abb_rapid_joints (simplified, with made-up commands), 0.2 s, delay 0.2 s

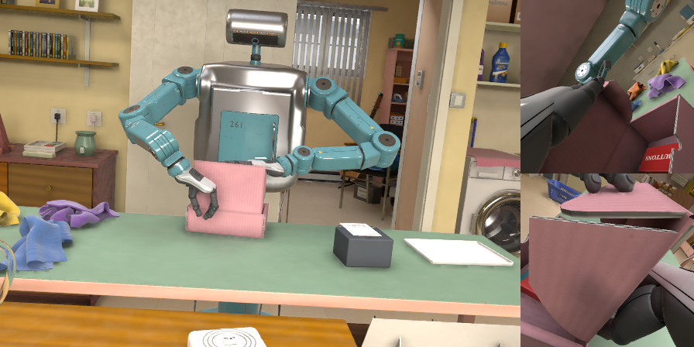R joints 70 23 -69 63 100 -69 -47, 522 -79 63, -24 4 -97, 18 98 0, 8, tips 15 35 124, 21 58 125, 4 59 125. L joints 52 48 -81 122 -6 -20 60, 424 13 114, 34 -50 -80, -44 66 -60, 30, tips 55 -104 74, 27 -141 99, 4 -157 98. Torso joints 306. Base. Camera 1995 152 460, -98 -5 -18, -7 99 8
T_ROB_R: MoveAbsJ [69.5,23.2,-69.4,63.0,99.9,-69.1,-47.0], v10, fine, tool0;
T_ROB_R: g_MoveTo 8.0;
T_ROB_R: Set_thumb [14.8,35.2,124.5];
T_ROB_R: Set_index [21.4,57.9,125.4];
T_ROB_R: Set_middle [4.3,58.5,125.1];
T_ROB_L: MoveAbsJ [51.9,47.9,-80.8,122.3,-5.7,-20.4,60.1], v10, fine, tool0;
T_ROB_L: g_MoveTo 30.4;
T_ROB_L: Set_thumb [55.0,-103.7,74.2];
T_ROB_L: Set_index [26.7,-141.1,99.4];
T_ROB_L: Set_middle [4.4,-156.9,97.6];
Set_torso [306.2];
Set_base [0.0,0.0,0.0];

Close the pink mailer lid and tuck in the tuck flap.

T_ROB_R: MoveAbsJ [69.5,23.2,-69.4,62.9,99.9,-69.1,-47.0], v10, fine, tool0;
T_ROB_R: g_MoveTo 7.9;
T_ROB_R: Set_thumb [15.0,35.3,124.5];
T_ROB_R: Set_index [21.8,58.1,125.8];
T_ROB_R: Set_middle [4.3,58.6,125.7];
T_ROB_L: MoveAbsJ [72.6,48.7,-97.1,121.0,13.5,-19.6,54.3], v500, fine, tool0;
T_ROB_L: g_MoveTo 16.7;
T_ROB_L: Set_thumb [55.8,-103.5,74.3];
T_ROB_L: Set_index [26.3,-143.2,97.3];
T_ROB_L: Set_middle [4.4,-148.8,106.2];
